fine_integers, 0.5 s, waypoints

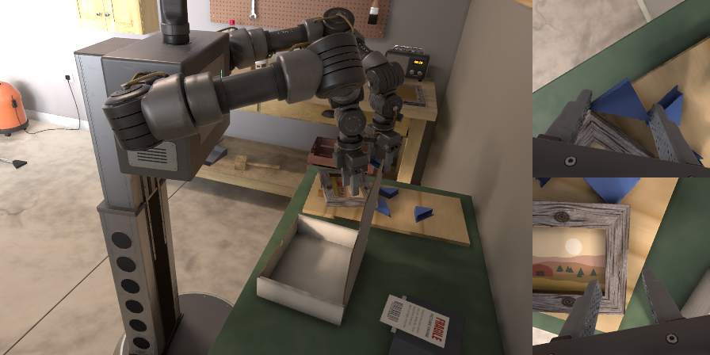R 508 75 959, 15 4 -99, 42 -91 3, 46. L 605 270 947, 9 7 -99, 61 -79 0, 64. Base. Camera 410 -889 1525, -13 85 -50, 98 17 4
50765,7521,95937,-30554,-6794,-2469,4565,60479,27010,94717,-29333,-9977,-1735,6394,0,0,0

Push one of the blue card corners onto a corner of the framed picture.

51192,8203,94397,-31016,-2641,-2710,4565,60468,27000,94680,-29332,-9991,-1726,6354,0,0,-2
